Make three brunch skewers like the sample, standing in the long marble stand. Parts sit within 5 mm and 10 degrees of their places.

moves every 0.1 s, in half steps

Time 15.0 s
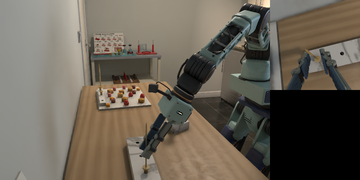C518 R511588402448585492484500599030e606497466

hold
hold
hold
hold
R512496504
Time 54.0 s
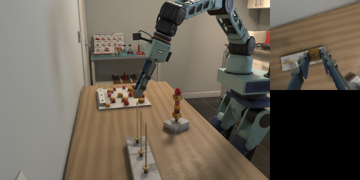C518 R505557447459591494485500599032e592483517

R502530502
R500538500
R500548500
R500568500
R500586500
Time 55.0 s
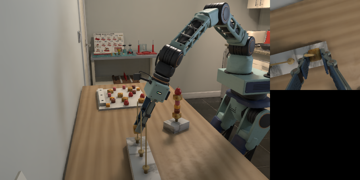C518 R505593448460591494485500599032e588494512

R500530500500500500512
R502512500
hold
hold
R500500500
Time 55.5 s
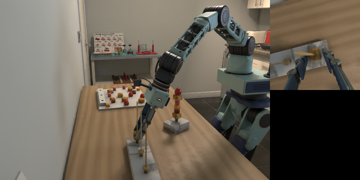C518 R505597448460591494485500599044e587496511

hold
hold
R512496502
R526490505
R550480509
R565474520500502500500
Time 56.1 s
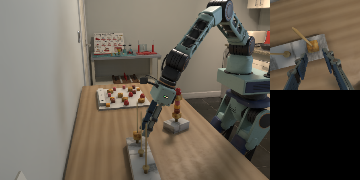C518 R513595449459591493485500599044e591490511

R543470551500508498500
R508470586502514498493
R473478609502518496500
R457484611500518496500
R449492611500520496500
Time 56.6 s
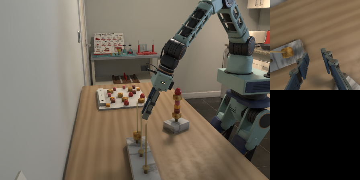C518 R510588474460592499498501600037e595476521

R449496611502520498500
R449500611502520498500
R449502609500518498500
R449508611500518498500
R449512611500520498500
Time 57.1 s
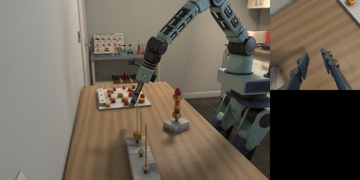C518 R497589504463593506516501599037e588474533

R451514611500520498500
R451514609500518498500
R451514609502518498500e461516547
R449516609500518498500e461520547
R449516609500518498500e463524545
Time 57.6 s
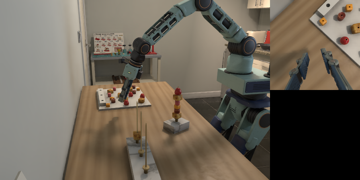C518 R483593534466593512533500594037e578478545

R451516609500518500500
R449514611500520500500
R451514607500518500500
R456514595500516500500
R464512583500514500500
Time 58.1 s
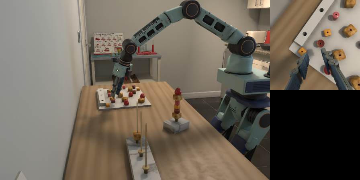C518 R470597562470594517549500587037e568487557

R473508557500510500500
R485504534500506500500
R492500514
hold
hold
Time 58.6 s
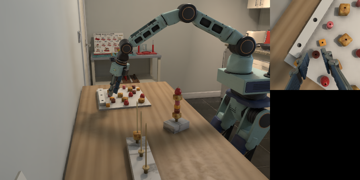C518 R467598569471594518552500585037e565491561

hold
R502510500
R502522500
R500536498
R498544498
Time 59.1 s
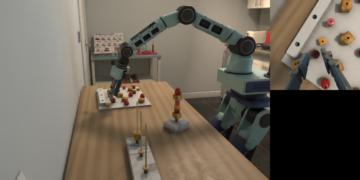C518 R467604569471594518552500586037e564493561

R500540500
R502526502
R500512500
hold
hold
R500500500500500500487
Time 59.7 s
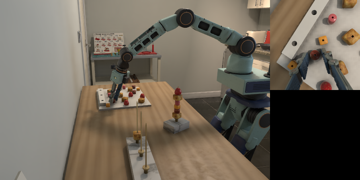C518 R467609569471594518552500586037e563497560

hold
hold
hold
hold
hold
R500488500
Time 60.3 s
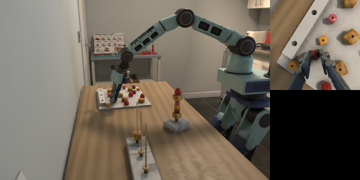C518 R467609569471594518552500586025e563497560

R500470500
R502444494
R506426482500498500500
R517424448500492500500
R526436415500486500500
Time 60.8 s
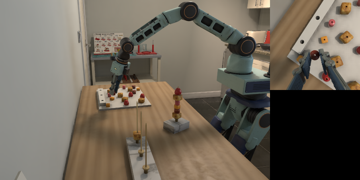C518 R469594564470594517550500587025e568488559

R531446397500482500500
R533448393500482498500
R535452393500482498500
R533452389500482500500e531472471
R533454393500482500500
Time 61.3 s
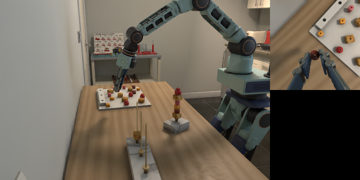C518 R478580535467594512534500594025e577477549

R533452393500482498500
R533452393500482498500
R533454393500482500500
R533452391500482500500
R533456393500482500500
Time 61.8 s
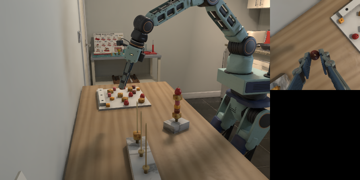C518 R487566505466594506518500598025e585473540

R533460387500480500500
R535464387500482500500
R535470389500482498500
R535474387498482498500
R535478383498480500500
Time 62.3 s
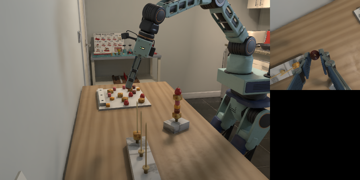C518 R497557474466594500500500600025e588477529

R533484387500482502500
R531490395500484500500
R526496413500486500500
R518498440498490500500
R511498464498494500500
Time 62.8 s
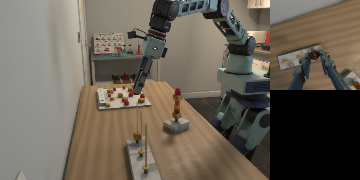C518 R505554449466594496486500599025e588487517

R504498482
R500500494
hold
hold
R498512502
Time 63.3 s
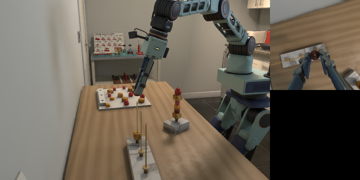C518 R505554447466594495485500599025e588488516

R496524502
R498532502
R500534502
R500544500
R500558500
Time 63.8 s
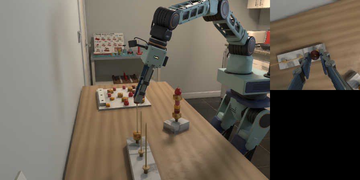C518 R505563447466594495485500599025e588489516

R500582500
R500596500
R500598500
R500584500
R502560500
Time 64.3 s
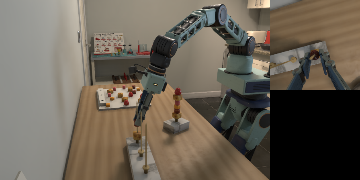C518 R505587447467594495485500599025e585496513

R502536500500500500511
R500514500
R500504500
hold
hold
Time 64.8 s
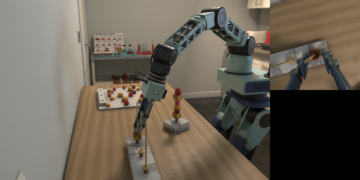C518 R505592447466594495485500599037e585498512

hold
R512496502
R530490505
R556480513e528440515
R571474526500502500500e539424523
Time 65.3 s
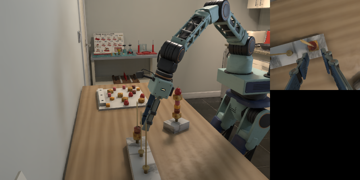C518 R513589449466594495485500599037e588490514

R540482565500508500500e529430535
R493496602500514500500e507448544
R461508621500518498500e487466548
R451510619502518498500e479480547
R449512617502518498500
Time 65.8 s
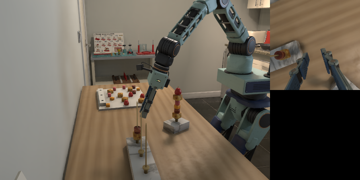C518 R509589477466594499499500600037e590477525

R449512619502518500500
R449510617500518500500
R449510617500518500500
R449512615500518500500
R447512619502518500500
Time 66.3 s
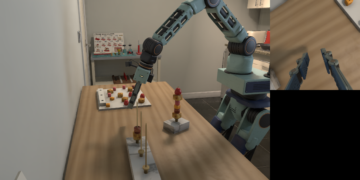C518 R495592510466594505516500599037e584475537

R449512619502518500500
R449510617500518500500
R449510615500518500500
R449512615500518500500
R449512617500518500500
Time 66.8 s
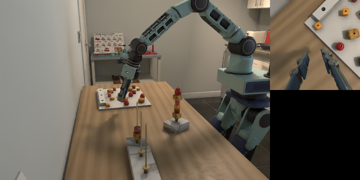C518 R480595542468594511532500595037e575480550

R449510619500518502500
R449510619500518502500
R449512615500518500500e467540555
R451510607502516500500e469542553
R460508589502514502500
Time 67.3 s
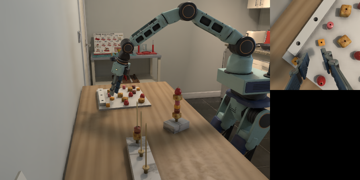C518 R467598572471594516547500588037e566489564

R474504563500510502500
R483504538500506502500
R492502516
hold
hold
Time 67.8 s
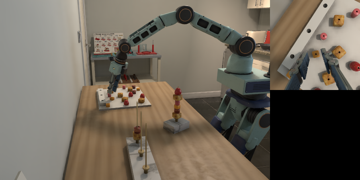C518 R464598580470594517551500586037e564493568

hold
R498510500
R498520500
R500536500
R500546498
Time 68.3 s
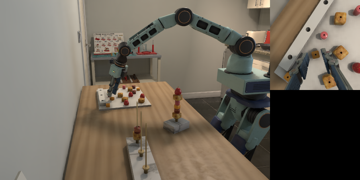C518 R464604580470594517551500586037e563496568

R500540498
R500528500
hold
R500504500
hold
R502502500500500500483
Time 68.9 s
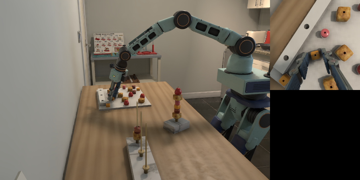C518 R464609580470594517551500586037e561499568

hold
hold
hold
R500498500500500500496
hold
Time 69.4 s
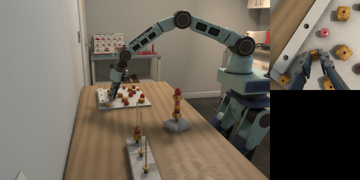C518 R464609580470594517551500586022e561499568

R500500500
hold
hold
R500488500
R500472500
R502446494
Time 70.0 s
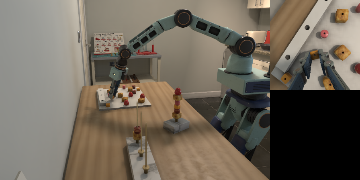C518 R464605579470594517551500586022e562498568

R504428484500498498500
R515426450500494498500
R526438417500488500500
R531446397500484500500
R533452393500484498500
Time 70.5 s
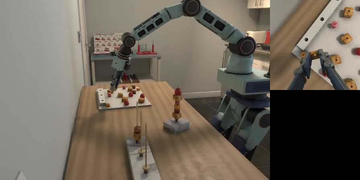C518 R470587561468594514542500591022e570484561

R533456391500484498500
R533456391500484500500
R535454391500482500500
R535456393500484498500
R533458393500484498500
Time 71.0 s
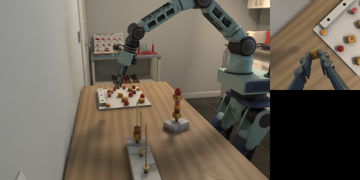C518 R479575531467594509528500596022e579475550

R531458393500484500500
R531456391500484500500
R533456391500484500500
R533460393500484500500e515496474
R533462393500482500500e513502474
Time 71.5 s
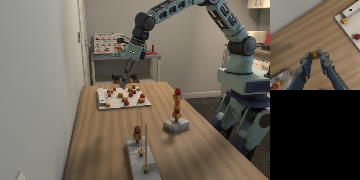C518 R488564501466594505512500599022e585472541

R533464391500484498500e513508466
R533470389498484498500
R533476389498484500500
R535478385500482500500
R535482383500482502500
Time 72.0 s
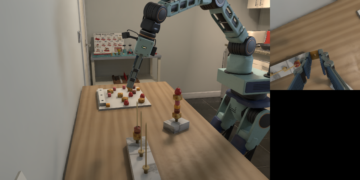C518 R498556471466594499496500600022e587476530

R535488385500484500500
R531494399498486500500
R526496415498488500500
R517498442498490500500
R511500462
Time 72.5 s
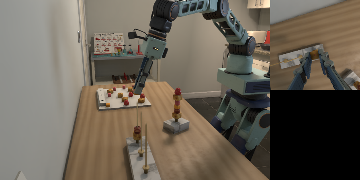C518 R505555449467594495486500599022e588487517

R504502484500498500500
hold
hold
hold
hold
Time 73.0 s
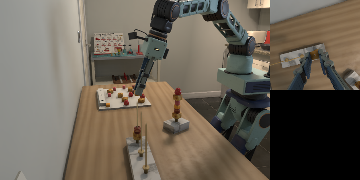C518 R505555447467594495485500599022e588488516

R500510500
R498520500
R498528500
R498532502
R500538502
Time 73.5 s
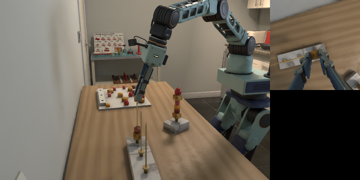C518 R505561448467594495485500599022e587489516

R500546500
R500566498
R500584498
R500586500
R502574500
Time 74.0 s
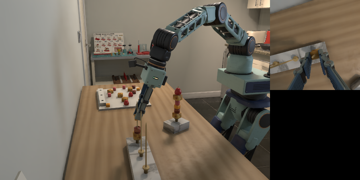C518 R505581447467594495485500599022e586493514

R502550502
R500530500498500502511
R500512500
R500502500500500500500
hold
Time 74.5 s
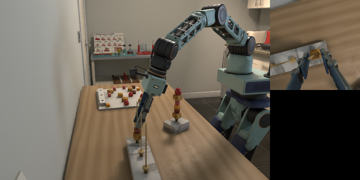C518 R505587448466594495485500599033e585495514

hold
hold
R512496502
R528492505
R552482509
R567476520
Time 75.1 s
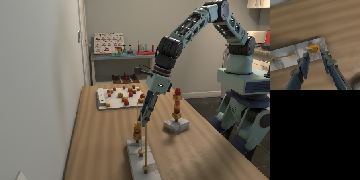C518 R511585449466594495485500599033e589488515

R547482557
R512492596e510436560
R481504615
R469510615
R465512615
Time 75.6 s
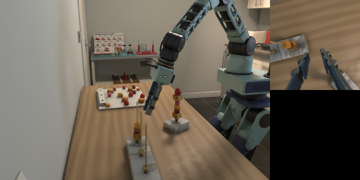C518 R513583472465594494485500599033e592473529

R463510615
R461510615
R461512617
R461512619
R463512615
